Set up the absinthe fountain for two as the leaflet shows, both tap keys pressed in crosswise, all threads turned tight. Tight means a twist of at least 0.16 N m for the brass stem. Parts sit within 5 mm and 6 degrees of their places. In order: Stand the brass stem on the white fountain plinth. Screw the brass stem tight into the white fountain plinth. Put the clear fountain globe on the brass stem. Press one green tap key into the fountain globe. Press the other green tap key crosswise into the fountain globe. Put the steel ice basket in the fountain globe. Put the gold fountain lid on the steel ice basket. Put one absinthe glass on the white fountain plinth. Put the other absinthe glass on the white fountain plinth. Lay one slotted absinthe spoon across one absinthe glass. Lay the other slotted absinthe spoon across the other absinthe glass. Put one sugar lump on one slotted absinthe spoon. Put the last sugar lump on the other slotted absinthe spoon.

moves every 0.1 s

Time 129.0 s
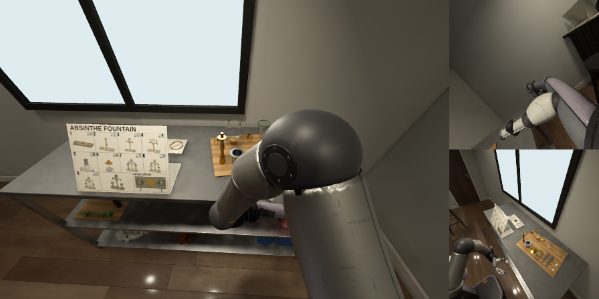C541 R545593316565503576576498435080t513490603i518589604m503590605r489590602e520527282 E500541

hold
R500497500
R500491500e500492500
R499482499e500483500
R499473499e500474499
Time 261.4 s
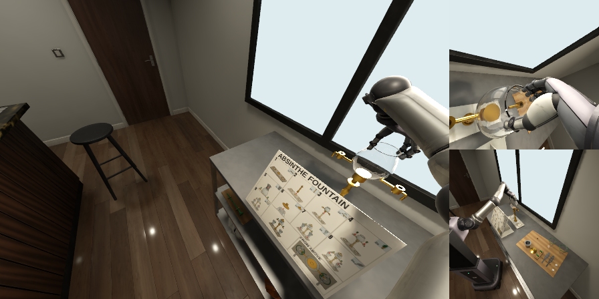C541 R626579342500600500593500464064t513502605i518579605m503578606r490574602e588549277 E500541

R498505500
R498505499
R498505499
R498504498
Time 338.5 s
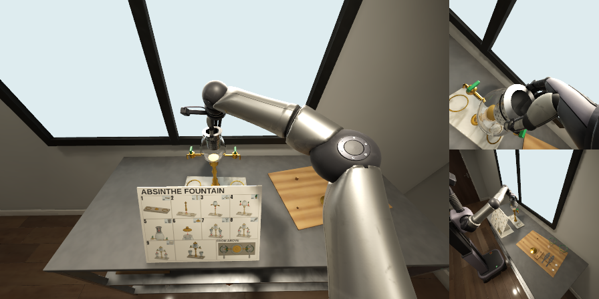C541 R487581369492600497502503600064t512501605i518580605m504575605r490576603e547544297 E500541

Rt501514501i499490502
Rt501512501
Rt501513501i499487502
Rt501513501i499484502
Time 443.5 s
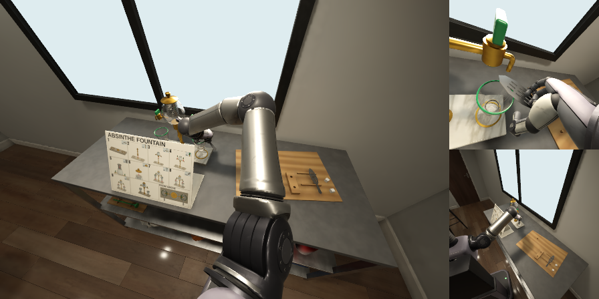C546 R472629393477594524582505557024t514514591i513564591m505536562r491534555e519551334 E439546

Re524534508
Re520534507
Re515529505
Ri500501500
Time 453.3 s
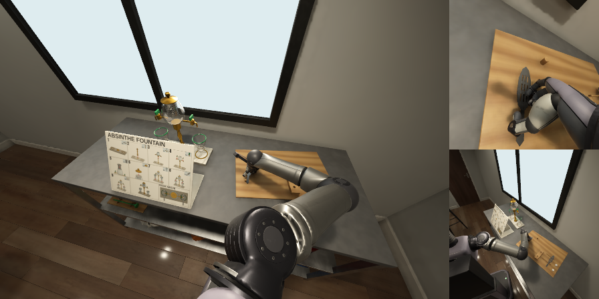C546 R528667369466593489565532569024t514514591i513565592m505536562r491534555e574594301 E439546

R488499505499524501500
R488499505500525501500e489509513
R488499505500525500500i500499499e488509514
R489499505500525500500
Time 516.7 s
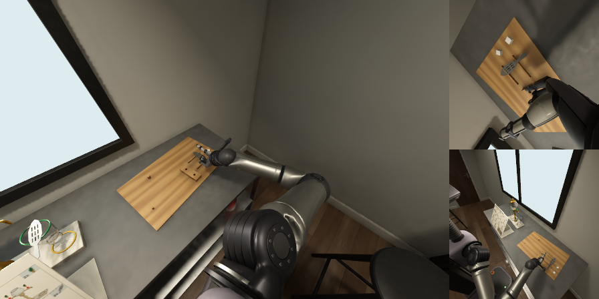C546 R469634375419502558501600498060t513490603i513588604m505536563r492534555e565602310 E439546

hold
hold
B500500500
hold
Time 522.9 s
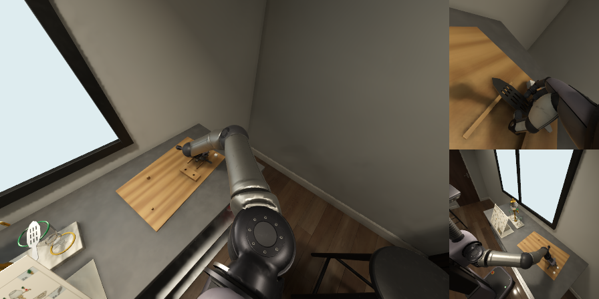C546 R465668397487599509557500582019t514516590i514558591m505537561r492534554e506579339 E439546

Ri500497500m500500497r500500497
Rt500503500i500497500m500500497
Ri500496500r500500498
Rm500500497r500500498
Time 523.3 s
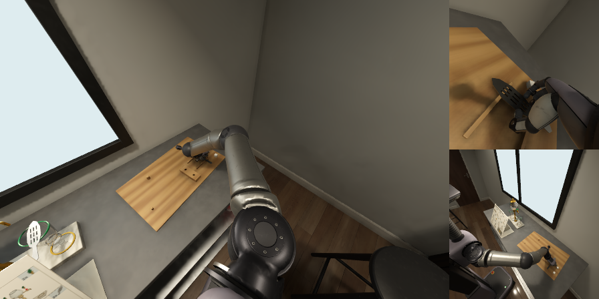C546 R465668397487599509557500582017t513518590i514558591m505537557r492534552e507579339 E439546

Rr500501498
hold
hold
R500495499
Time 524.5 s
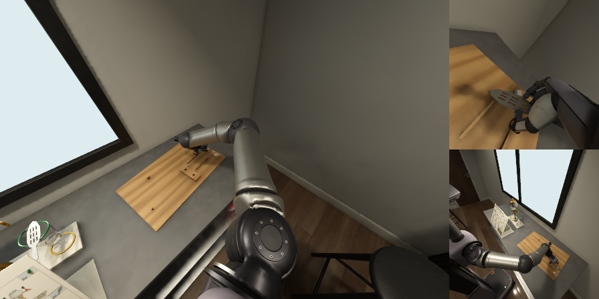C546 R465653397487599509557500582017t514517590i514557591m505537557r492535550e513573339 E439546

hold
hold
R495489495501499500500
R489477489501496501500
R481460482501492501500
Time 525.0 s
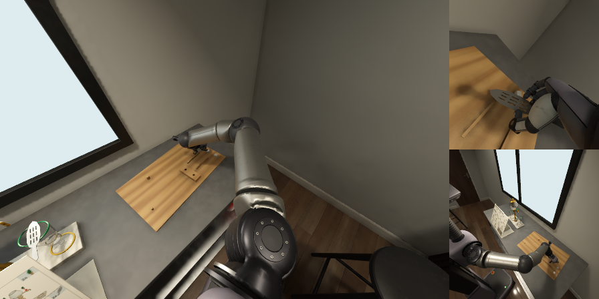C546 R464652397487599509557500582017t514517590i514557591m505537557r492535551e514572339 E439546

R475449475501490502500
R472443472501489502500
R472443471501489502500e512489498
R473445471500489502500
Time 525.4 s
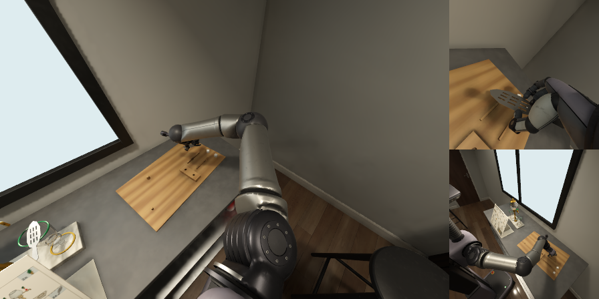C546 R455634388483598508546500589017t514517590i514557591m505537557r492535551e519567338 E439546

R474447470500489502500
R475450470500490502500t500502500i501497500
R476451469501491502500
R476452468501491502500
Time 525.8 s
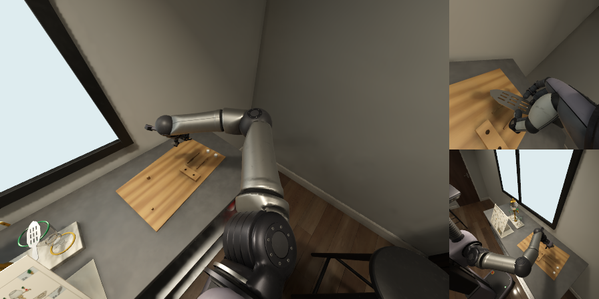C546 R447618379480598507536501593016t514518591i515557592m505537557r492535551e521563338 E439546

R476452467500491503500
R478455467500492503500
R479457467500492502500
R479458465500493502500
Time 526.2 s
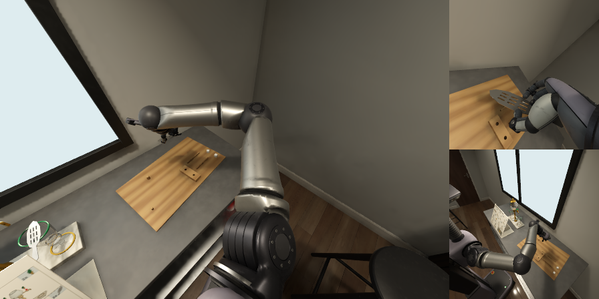C546 R440604369477597505527501596016t514518591i515557592m505537557r492535551e519558337 E439546

R478457464500493502500
R479459464500493502500
R480461465500493502500
R480463464500494502500
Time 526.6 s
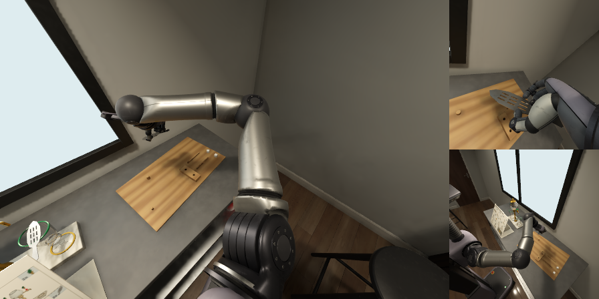C546 R433591358475597503520502598016t514518591i515557592m505537557r492535551e516552335 E439546

R480462462500494503500
R480464462500495503500
R481466463500495503500e485484492
R481468463500495503500
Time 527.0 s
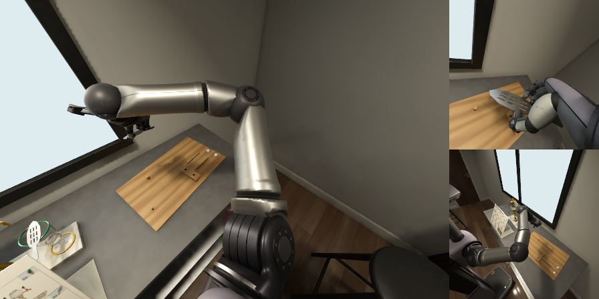C546 R427579347471596502514502599016t514518591i515557592m505537557r492535551e511546332 E439546

R481469461500496502500
R480470459500496503500
R480470456499496503500
R478471452499497504500
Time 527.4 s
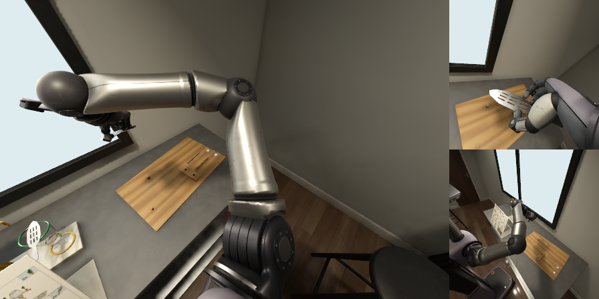C546 R421571336469595501510503600016t514518591i515557592m505537557r492535551e505540328 E439546

R477473450499498504500
R478479451500499504500
R480485454500500504500
R482491459500501504500
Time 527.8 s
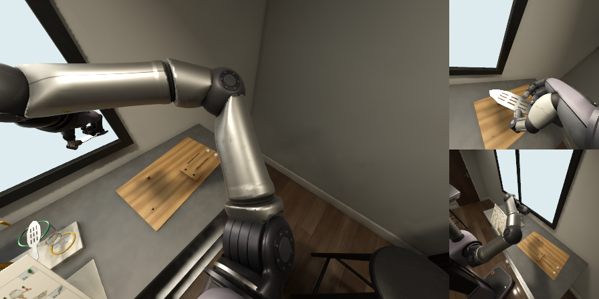C546 R414563321465594499507504600016t514518591i515557592m505537557r492535551e497534322 E439546

R485496465499501504500
R489498476
hold
hold
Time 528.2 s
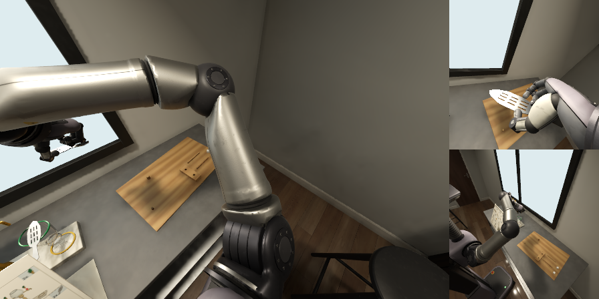C546 R409562311461592499508504600016t514518591i515557592m505537557r492535551e493531319 E439546

hold
R500500498
hold
hold
B502505498
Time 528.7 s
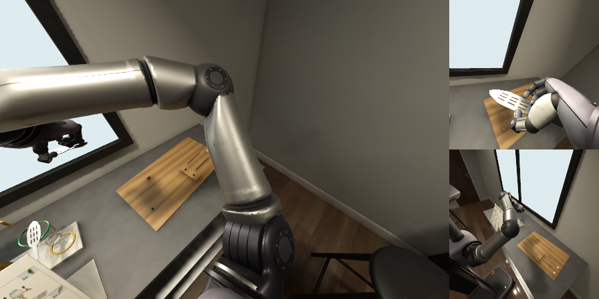C546 R409562310461592499508505600016t514518591i515557592m505537557r492535551e492531318 E439546

B504515496
B507526493
B510536491
B513545488
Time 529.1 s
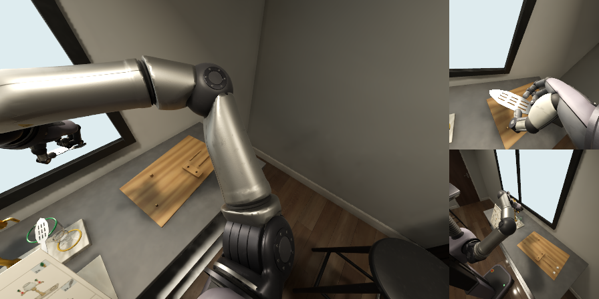C546 R409562310461592499508505600016t514518591i515557592m505537557r492535551e491531317 E439546

B516553486
B518558485
B518562484
B519564483
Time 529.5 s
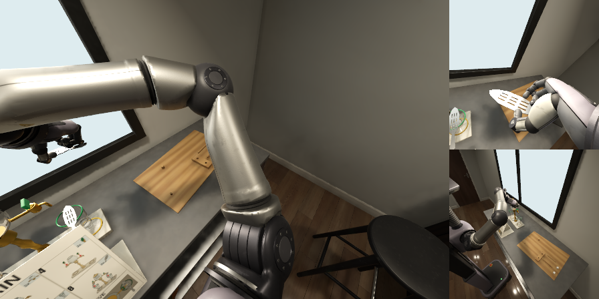C546 R409562310461592499508505600016t514518591i515557592m505537557r492535551e490531315 E439546

B519564483
B519562484
B517558485
B516553486
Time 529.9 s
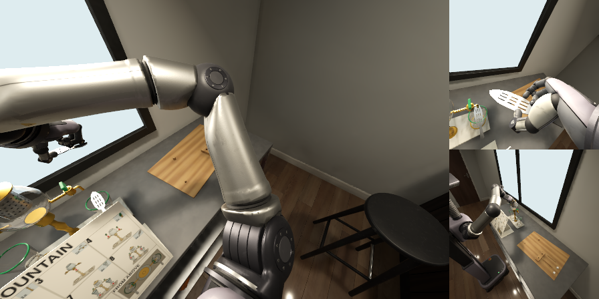C546 R409562310461592499508505600016t514518591i515557592m505537557r492535551e493531319 E439546

B514546487
B511538490
R502499501 B508528493
B505518495
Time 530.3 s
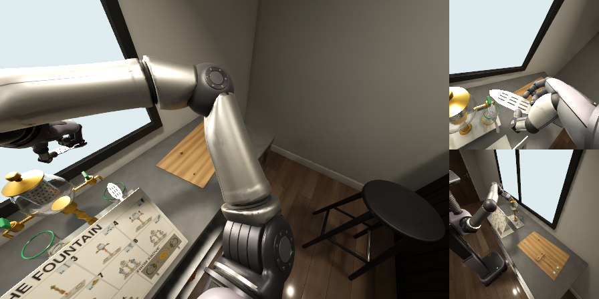C546 R409562310461592499508504600016t514518591i515557592m505537557r492535551e493531319 E439546

B502508498
B501507498
B502514496
B504526493
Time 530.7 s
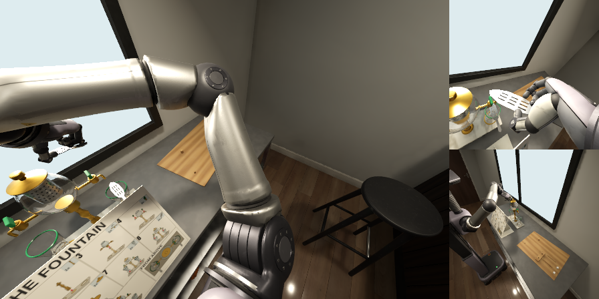C546 R409562310461592498508505600016t514518591i515557592m505537557r492535551e491531317 E439546

B506537491
B508547489
B509555487
B510560486
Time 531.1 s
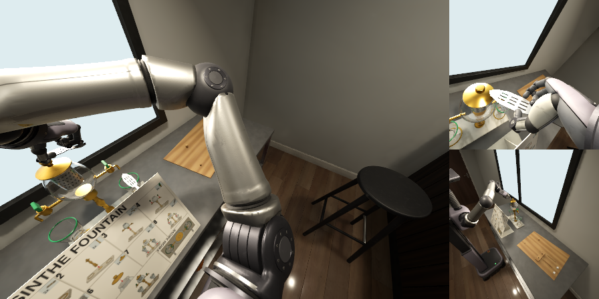C546 R409562310461592499508505600016t514518591i515557592m505537557r492535551e492531318 E439546

B510564485
B511566484
B511566483
B511564484
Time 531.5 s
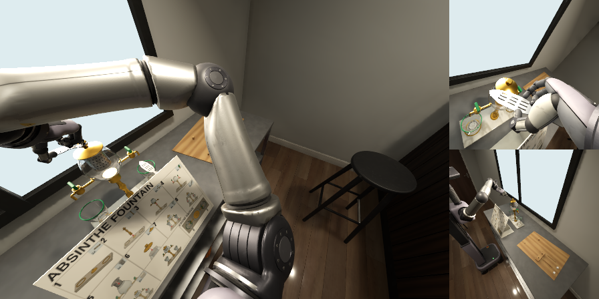C546 R409562310461592499508505600016t514518591i515557592m505537557r492535551e490531316 E439546

B510560485
B509554487
B508547488
B507538490
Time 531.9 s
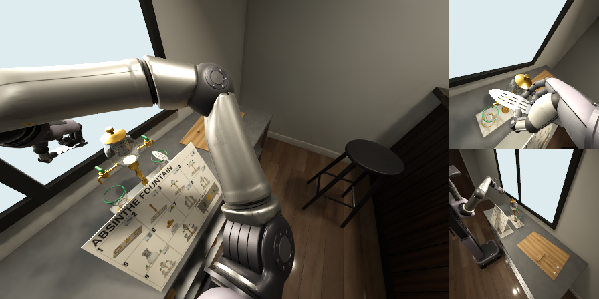C546 R409562310461592499508505600016t514518591i515557592m505537557r492535551e493531319 E439546

B505528493
B502517496
hold
hold
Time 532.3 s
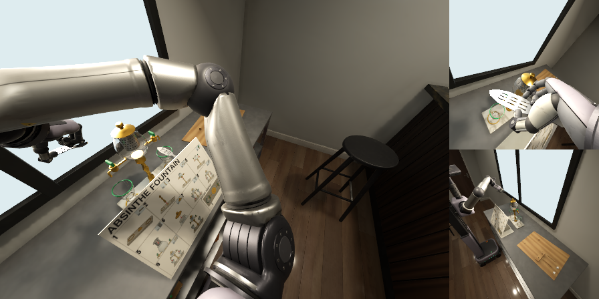C546 R409562310461592499508504600016t514518591i515557592m505537557r492535551e493531319 E439546

hold
hold
hold
R499499497501500500500
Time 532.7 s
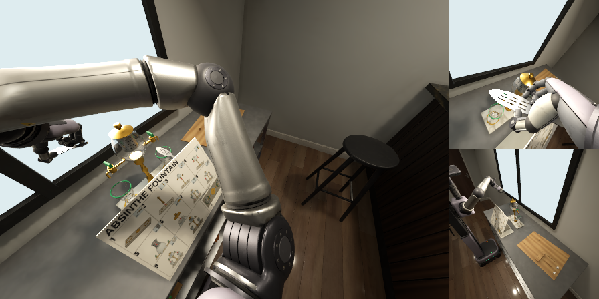C546 R409562310461592499508505600016t514518591i515557592m505537557r492535551e492531318 E439546

R500499498
hold
hold
hold
R499501498
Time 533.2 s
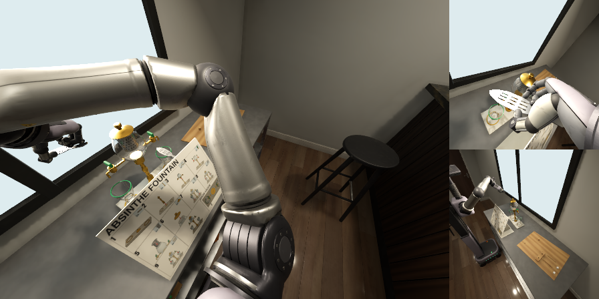C546 R409562310461592499508504600016t514518591i515557592m505537557r492535551e492531318 E439546

R498509500500502501500
R496519501500504501500
R493530502500506501500
R491537502500507502500
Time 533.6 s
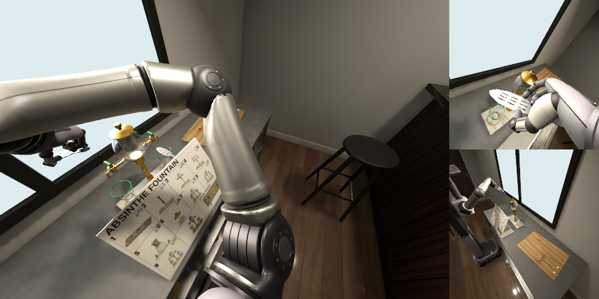C546 R408566311460592501511504599016t514518591i515557592m505537557r492535551e491532319 E439546

R490541500500507502500
R489544498500507503500
R487550496500508503500
R485558495501510504500
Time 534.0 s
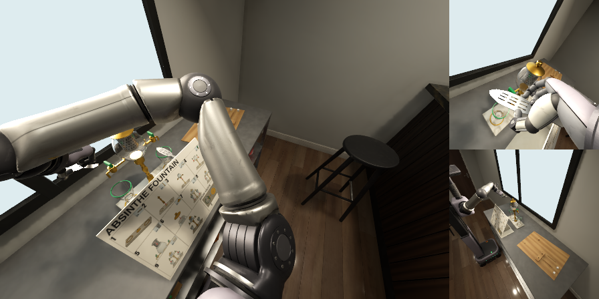C546 R404580311458591504519505598016t514518591i515557592m505537557r492535551e486536319 E439546

R484566495501512504500
R484573497501513505500
R488576504501515505500e466534497
R493576512501516505500
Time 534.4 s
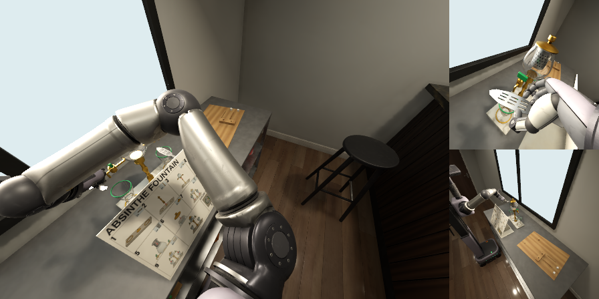C546 R399603311455589511533505594016t514518591i515557592m505537557r492535551e475544318 E439546

R501569523501516505500
R507560532501515504500
R510546533501512503500
R511532528501509502500i500496498
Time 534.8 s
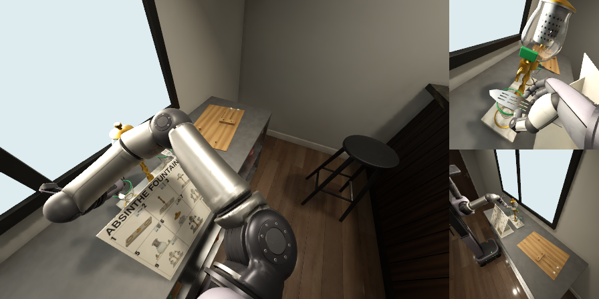C546 R400623320453586519548506588016t514518591i515557592m505537557r492535551e470554319 E439546

R508518518501506502500
R505508509501503501500
hold
hold
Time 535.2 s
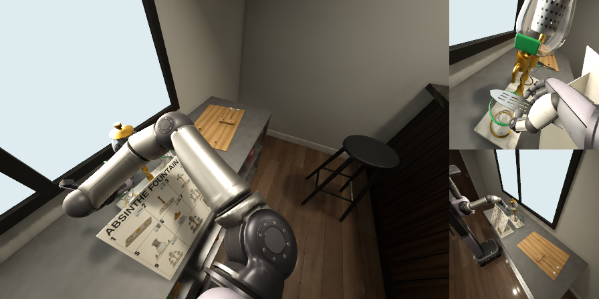C546 R402628325453586522552506585016t514518591i514557592m505537557r492535551e471557321 E439546

R500499499
hold
hold
R499503500501497499500
R498507501502495499500
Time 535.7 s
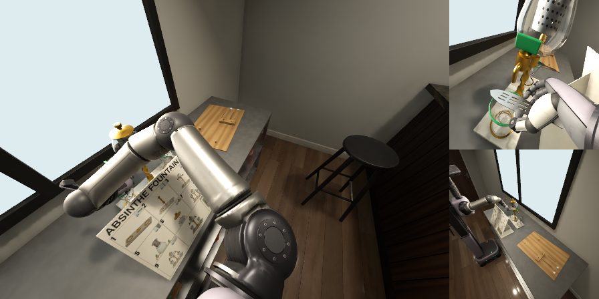C546 R402629325453586522551506586016t514518591i514557592m505537557r492535551e471557321 E439546

R498510501502495499500
R498511501
R499510500501498500500
R500509499
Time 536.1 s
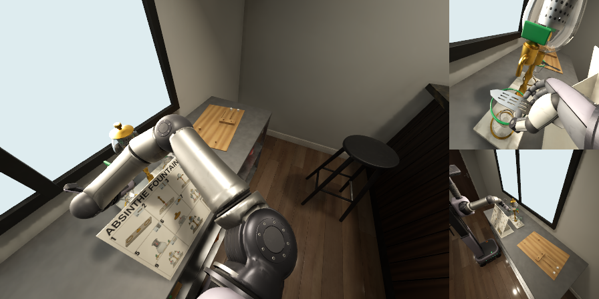C546 R401632326453586522548504588016t514518591i514557592m505537557r492535551e470558321 E439546

R501508499
R501507499
hold
R500502499
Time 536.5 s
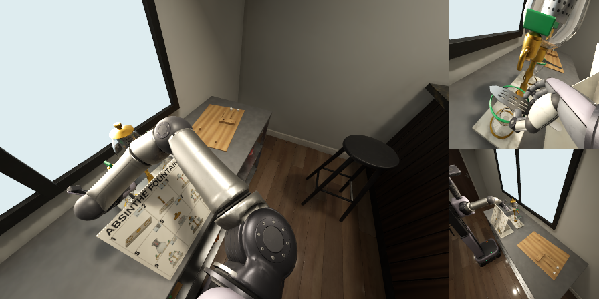C546 R401634326453586522547504588016t514518591i514557592m505537557r492535551e470560321 E439546

hold
hold
hold
R501499498500499500500
R502500497500498500500
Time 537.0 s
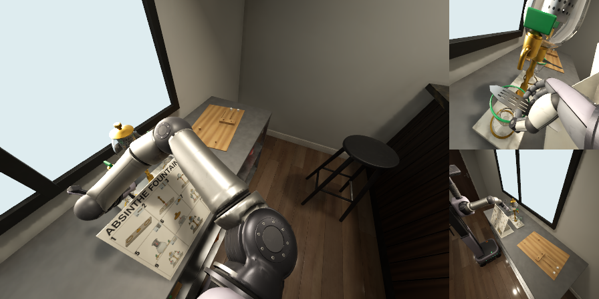C546 R401635326453586522547504588016t514518591i514557592m505537557r492535551e469560321 E439546

R502500497500497500500
R502500497500497500500
hold
R501500498
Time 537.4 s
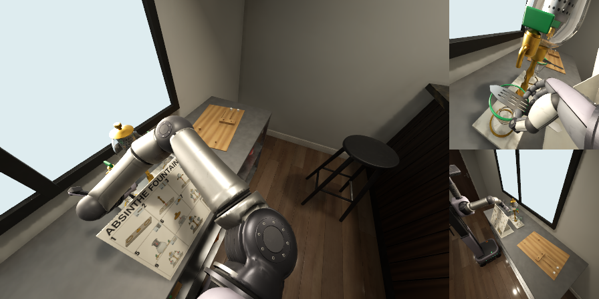C546 R401635325452586520545504589016t514518591i514557591m505537557r492535551e470559321 E439546

hold
hold
hold
Rt500501499i500499499
Rt499500500i500499500
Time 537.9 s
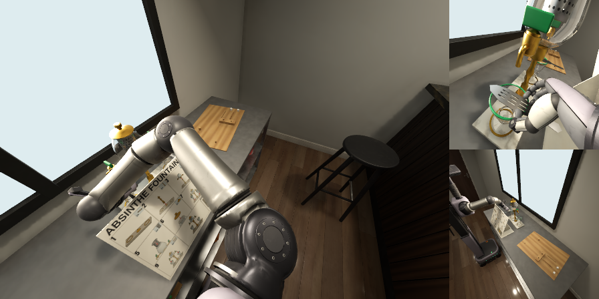C546 R402635325452586520544504590016t514518591i514557591m505537557r492535551e470559321 E439546

Rt500498500i500502500
Rt500497500i500503500
Rt499495500i499505500
Rt499495500i499508500m500500501r500500501
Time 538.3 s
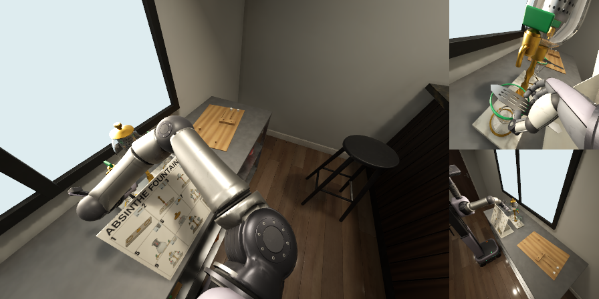C546 R402635325452586520544504590021t514515591i514560591m505537557r492535551e470559321 E439546

Rt499495499i499508500m500500503r500499503
Ri499507500m500500504r500499504
Rm500500504
Rt499501500i499502501m500500503r500500502
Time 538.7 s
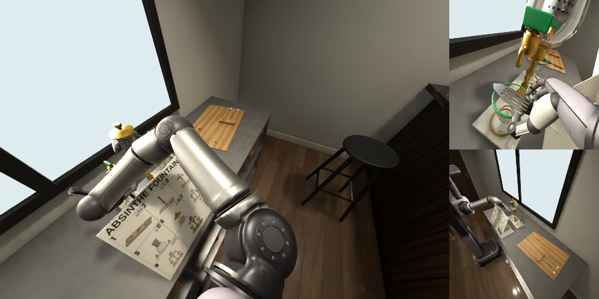C546 R402635325452586520544504590028t513511590i513566591m505537561r492534554e470559321 E439546

R500499499t500503500i500498500m500500501
Rt500504500i500496500m500500498r500500498
hold
Rt500503500i500497500m500500497
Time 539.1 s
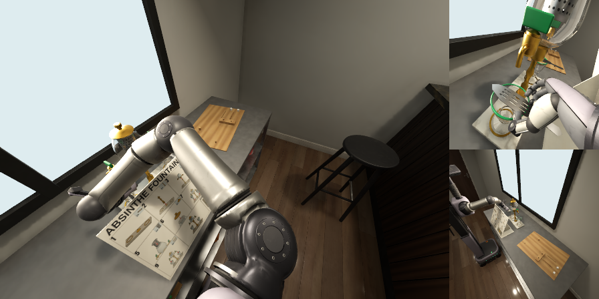C546 R402635325452586520544504589022t513515590i514563591m505537560r492534553e470559321 E439546

Rt500499500i500502501m500500502r500500502
Rt500499500
Ri499503501
Ri499502501
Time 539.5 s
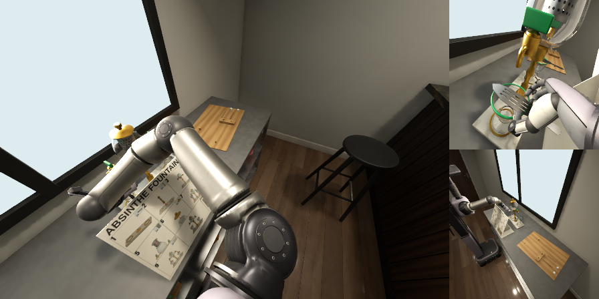C546 R402635325452586520544504590024t513514590i514564591m505537562r492534555e470559321 E439546

hold
R501496499
R501490499
R503483498i500501500
R504478497i500500499
